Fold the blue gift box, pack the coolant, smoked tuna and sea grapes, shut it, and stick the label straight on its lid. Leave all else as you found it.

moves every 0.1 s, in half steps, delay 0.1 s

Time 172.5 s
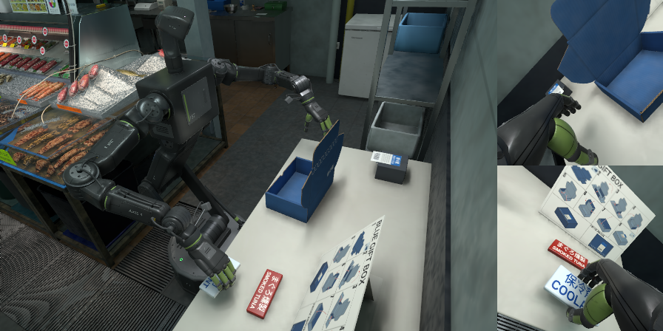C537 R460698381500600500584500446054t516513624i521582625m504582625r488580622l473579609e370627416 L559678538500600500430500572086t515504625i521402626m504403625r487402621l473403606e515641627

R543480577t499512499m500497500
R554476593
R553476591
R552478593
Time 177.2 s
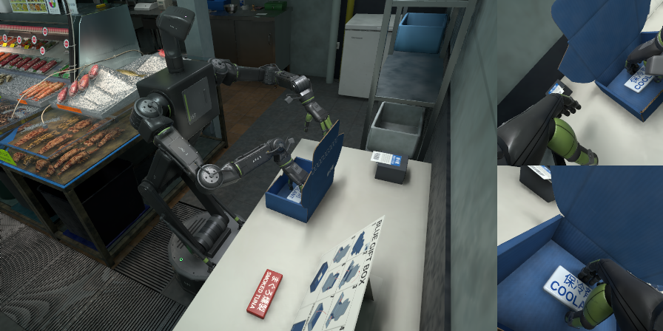C537 R535712483500600500584500445066t515506624i521588625m504587625r488587622l473586610e450664453 L559678539500600500430500572086t515504625i521402626m504403625r487402621l473403606e515641627

R498478499t500496500i500503500m500503500r500504500l499507498
R497456501
R496430501t500497500m500503500e515470486
R492412497t500495500i500504500m500505500r500505500l500505498
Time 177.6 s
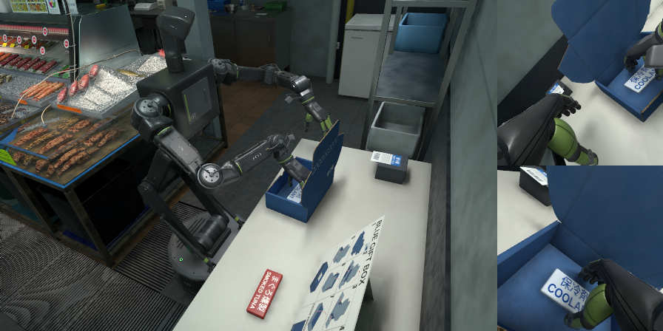C537 R535706483500600500584500445072t515503624i521590625m504590625r488591622l472592608e451663453 L559678539500600500430500572086t515504625i521402626m504403625r487402621l473403606e515641627

R483412483t500496500i500504500r500504500
R473426463500498500500
R461454437500496500500
R450480419500496500500
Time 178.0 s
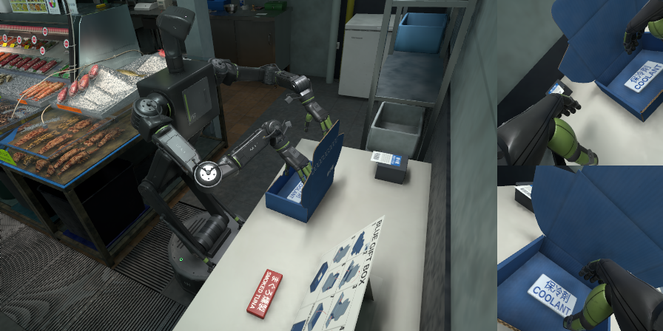C537 R531688478501600500584500446080t515499624i521594625m504594625r488595622l473594607e451656446 L559678539500600500430500572086t515504625i521402626m504403625r487402621l473403606e515641627

R445494411500496500500e433492432
R445496411500496500500
R445494409499496502500
R446494411501496503500
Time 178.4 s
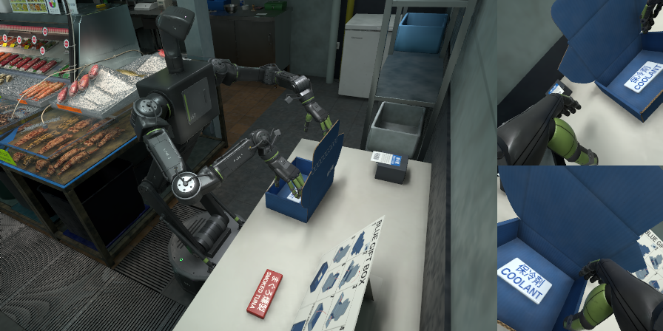C537 R519687458500600500586499448080t515499624i521594625m504594625r488595622l473594607e437655432 L559678539500600500430500572086t515504625i521402626m504403625r487402621l473403606e515641627

R446494411502496501500
R449496410
R452498409500498500500e424474463
R455502406500496500500e427470468
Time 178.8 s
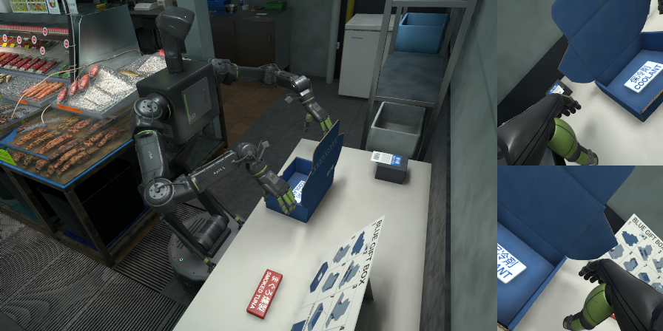C537 R508686439500600500587500450080t515499624i521594625m504594625r488595622l473594607e419652422 L559678539500600500430500572086t515504625i521402626m504403625r487402621l473403606e515641627

R462504404e433472474
R468508404500498500500
R473514402500498500500
R479518402
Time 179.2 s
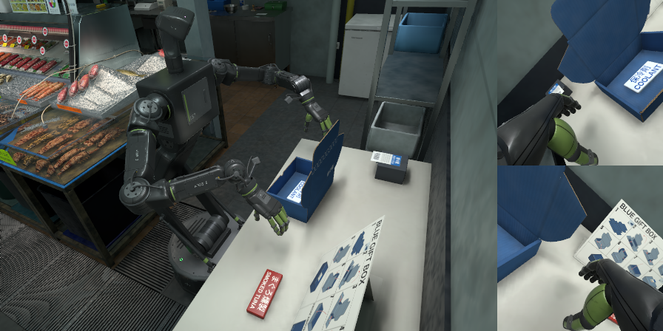C537 R500688418500600500588501453080t515499624i521594625m504594625r488595622l473594607e404646416 L559678539500600500430500572086t515504625i521402626m504403625r487402621l473403606e515641627

R485520399498498499500
R488520402
R488522402
R488522402501498498500
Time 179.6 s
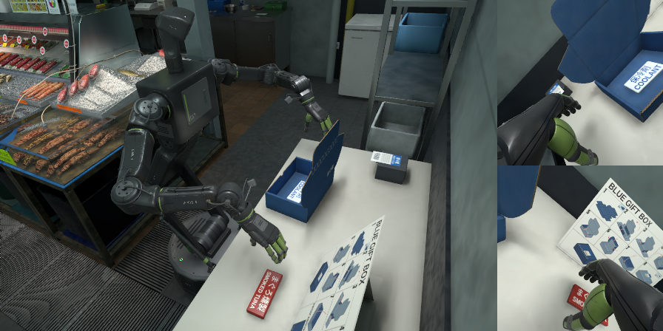C537 R497693396499600500589501454080t515499624i521594625m504594625r488595622l473594607e399644415 L559678539500600500430500572086t515504625i521402626m504403625r487402621l473403606e515641627

R488520400
R490518407
R492512444
hold
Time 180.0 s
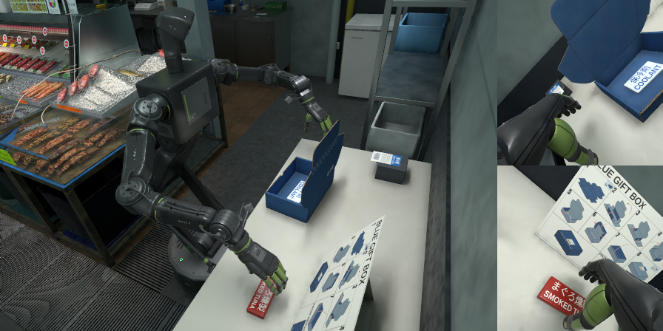C537 R494698375500600501589501455080t515499624i521594625m504594625r488595622l473594607e403644416 L559678538500600500430500572086t515504625i521402626m504403625r487402621l473403606e515641627

R497496501
hold
hold
hold
R499498502
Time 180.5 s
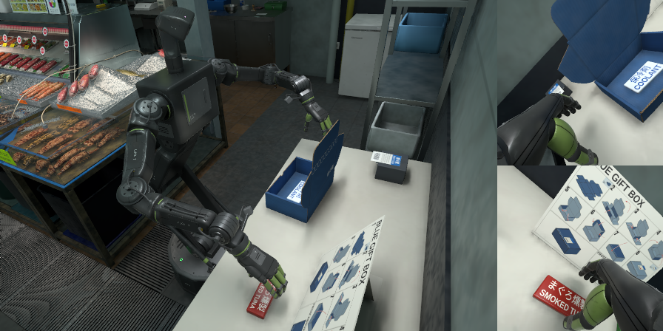C537 R494698375500600500589500455080t515499624i521594625m504594625r488595622l473594607e403644416 L559678539500600500430500572086t515504625i521402626m504403625r487402621l473403606e515641627

R501498503
hold
hold
hold
R492528497t500505500i500495500m500495500r500496500l500496501
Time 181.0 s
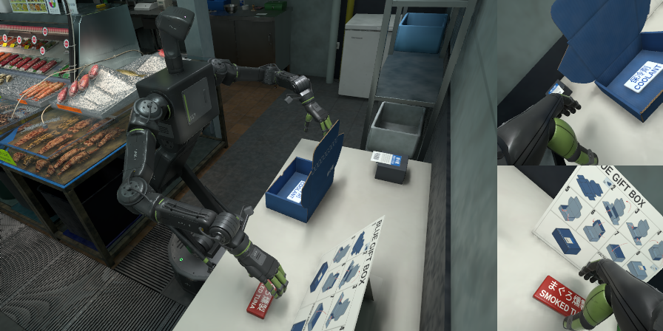C537 R494698375500600500589500455080t515499624i521594625m504594625r488595622l473594607e404644416 L559678539500600500430500572086t515504625i521402626m504403625r487402621l473403606e515641627

R487556493t500510500r500490500l500495502
R491560497t500505500i500495500m500495500l500495502
R496546499t500505500i500495500m500495500r500496500l499497500
R497532501t500503500i500495500m500495500r500498500e509508505
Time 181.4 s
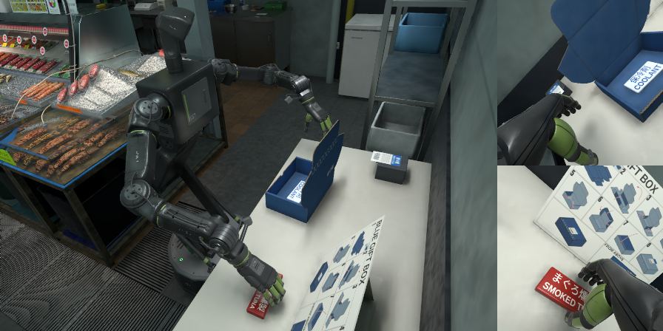C537 R493709374500600500589500455068t515506624i521589625m504589625r488586622l473589609e404648417 L559678539500600500430500572086t515504625i521402626m504403625r487402621l473403606e515641627

R499520504i500498500m500499500
R499508502t500508500i500497500m500499500
Rt500502500m500499500
R497500501t500506500i500495500m500497500
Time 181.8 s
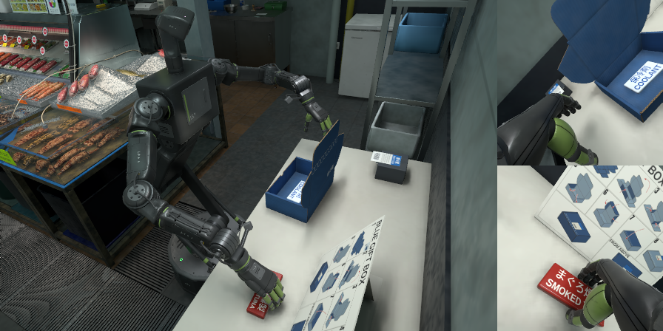C537 R493713374500600500589500455059t515511624i521585625m504586625r488585622l472587609e405649418 L559678539500600500430500572086t515504625i521402626m504403625r487402621l473403606e515641627

Rt500498500i500494500m500494500r500494500l500493500
Ri500489500m500488500r500488500l500488500
Rt500498500i500501500m500488500
Rt500505500i500500499m500503500r500497500l500499500
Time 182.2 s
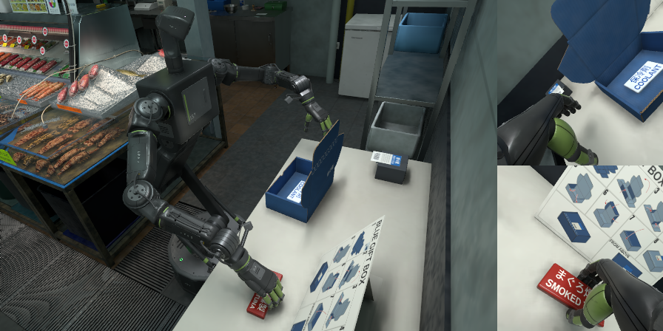C537 R493713374500600500589500455054t515509624i521578626m504578625r488578622l472578609e405649418 L559678539500600500430500572086t515504625i521402626m504403625r487402621l473403606e515641627

Rt500513499i500500499
Rt500518499i500495500m500506500r500502500
Rt500513499m501500500r500498499
Rt500512499i500492500m500496500l500498500
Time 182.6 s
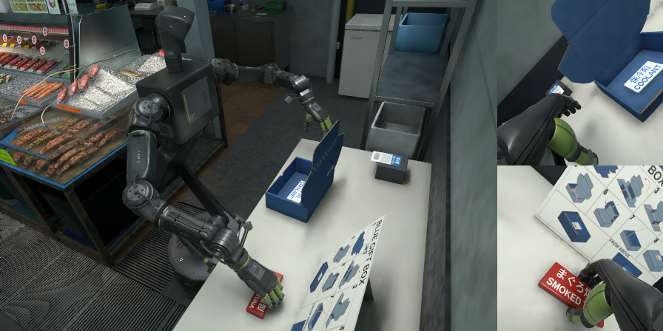C537 R493713374500600500589500455052t515513624i521581625m504581625r487579622l472579609e405649418 L559678539500600500430500572086t515504625i521402626m504403625r487402621l473403606e515641627

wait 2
R497498501
R497488501
R497472501
R500432500
R499406502
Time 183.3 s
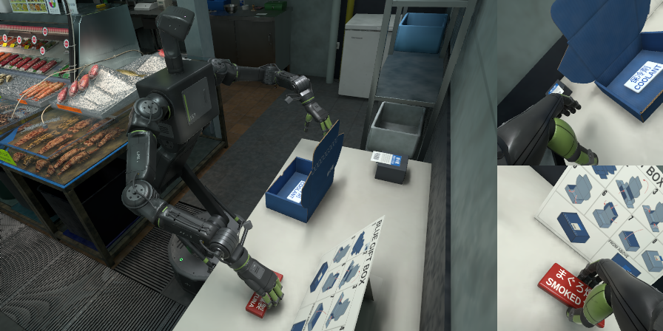C537 R493710374500600500589500455052t516513625i521580626m504580625r487579622l472577609e405648418 L559678538500600500430500572086t515504625i521402626m504403625r487402621l473403606e515641627

R499430502
R499476504
R499496502
hold
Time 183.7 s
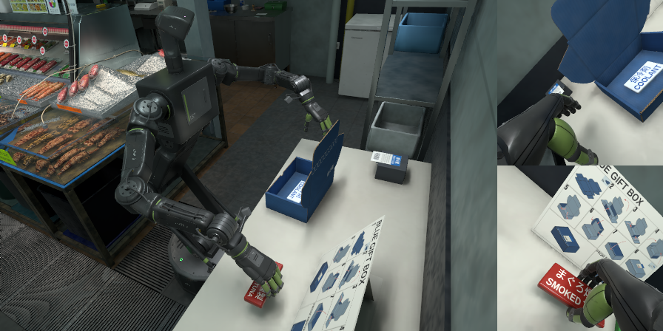C537 R493698374500600500589500455052t516513625i521580626m504580625r487579622l473577609e402644416 L559678539500600500430500572086t515504625i521402626m504403625r487402621l473403606e515641627

R499496508
R507488545
R515480584
R519478602
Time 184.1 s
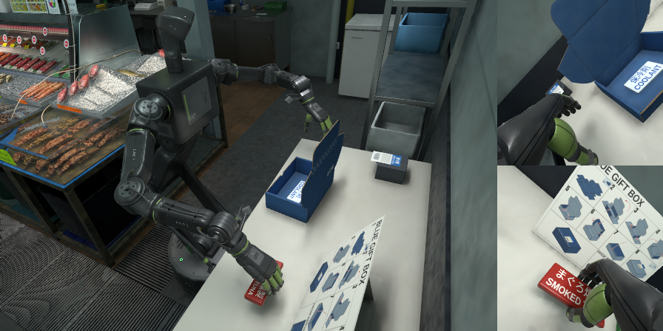C537 R494697377500600500589500454052t516513625i521580626m504580625r487579622l472577609e401644416 L559678538500600500430500572086t515504625i521402626m504403625r487402621l473403606e515641627

R519478602
R519480602500502500500e510504501
R521478603e518504502
R522476601e526508505
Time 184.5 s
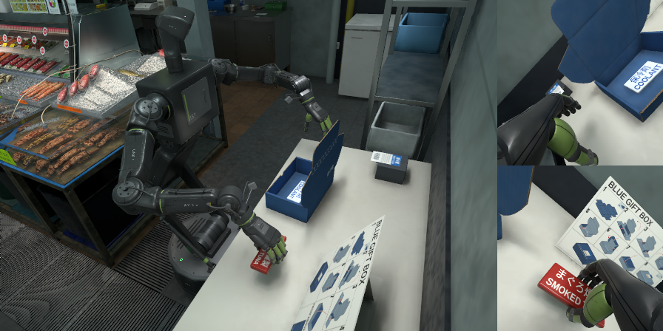C537 R498693399500600500589500454052t516513625i521580626m504580625r487579622l472577609e400645416 L559678539500600500430500572086t515504625i521402626m504403625r487402621l473403606e515641627

R521478603e533512508
R519478602
R521480603499502502500
R524482600
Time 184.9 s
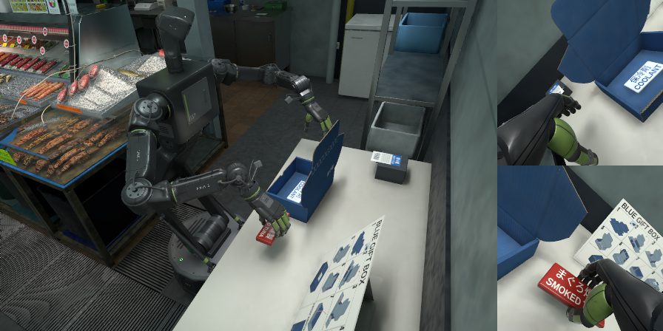C537 R504689421501600500589499454052t516513625i521580626m504580625r487579622l472577609e407647417 L559678539500600500430500572086t515504625i521402626m504403625r487402621l473403606e515641627

R529484599502502501500
R533486599
R538488596500502500500
R543492596500504500500e586512545
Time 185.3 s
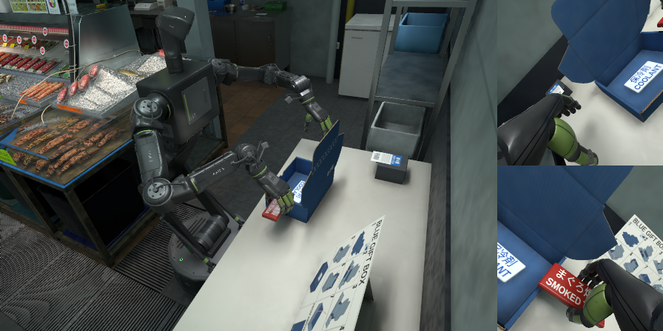C537 R510686443500600500588500452052t516513625i521580626m504580625r487579622l472577609e420652422 L559678539500600500430500572086t515504625i521402626m504403625r487402621l473403606e515641627

R546496592500506500500e585508549
R551496590e584506557 Le503494499
R554498589500504500500e579506564
R552498586500506500500e575502569
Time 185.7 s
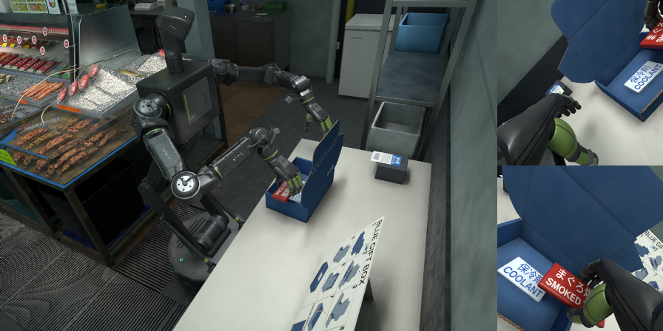C537 R522685463500600500586500449052t516513625i521580626m504580625r487579622l472577609e439654433 L559678539500600500430500572086t515504625i521402626m504403625r487402621l473403606e515640627

R549504583e567502570
R541530565501504498500e545510560
R528562542e520522545
R512584519e500532530
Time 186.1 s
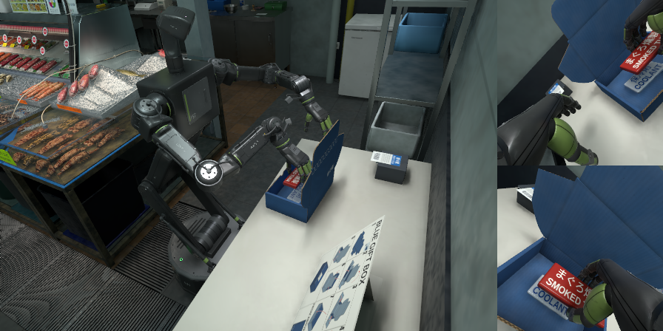C537 R533688481500600500584500446052t516513625i521580626m504580625r487579622l472577609e453655447 L560678539500600500430500572086t515504625i521402626m504403625r487402621l473403606e515640627

R503588503e489534519
R499566497e490524511
R496536499
R496512499
